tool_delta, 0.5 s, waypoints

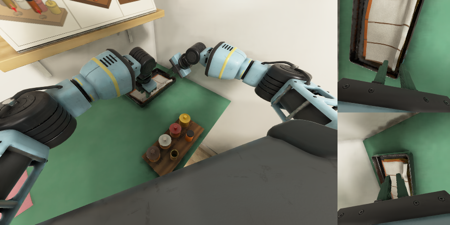R 10 401 569, -51 76 41, 58 65 -49, 14. L -123 416 421, -14 96 22, 75 25 -61, 29. Base. Head -19 54. Camera 483, 0 81 58, 100 0 0

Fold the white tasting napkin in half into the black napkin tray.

R500500500500500500500 L501505520489502499500 B500500500
